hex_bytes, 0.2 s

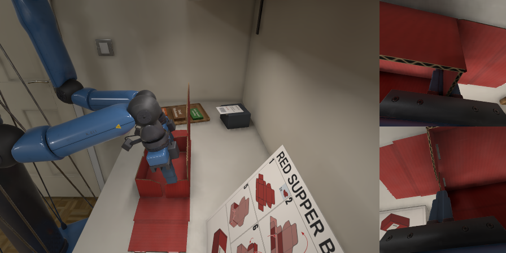R -55 434 438, 24 97 0, 2 0 100, 0. L -64 497 673, 42 91 -1, 1 0 100, 6. Base. Camera 518, 0 51 86, 100 1 0

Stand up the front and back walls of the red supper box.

7917446E67F275C802930800800800800800800FFF800800800
